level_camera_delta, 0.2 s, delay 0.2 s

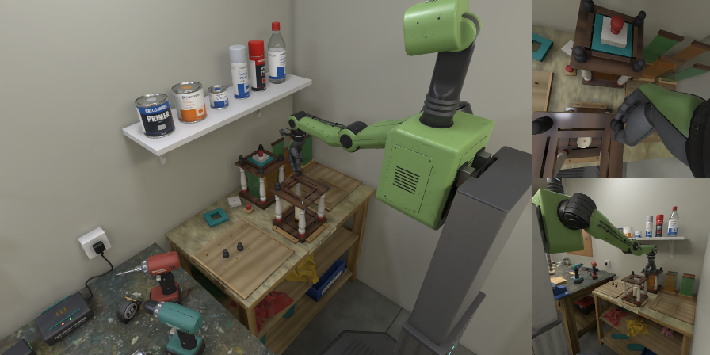R 97 826 1209, 16 82 -55, -24 57 79, 20, tips 14 29 124, 24 63 125, 6 66 125, -10 42 59. Base. Camera 1067, -3 58 81, 100 5 0

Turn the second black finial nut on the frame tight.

R506502498499607500485t502506499i500500499m500495498r500499502 B500500500
